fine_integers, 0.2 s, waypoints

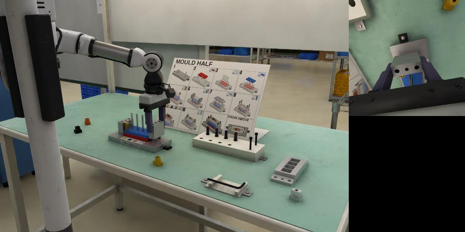R 669 -79 74, 1 0 -100, -98 18 -1, 58. Base. Camera -283 -599 452, 86 41 -30, 42 -91 -2
66942,-7931,7429,-20064,24153,-109,5799,0,0,0

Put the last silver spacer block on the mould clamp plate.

66911,-7802,7324,-20068,24142,-120,4598,-5,2,0
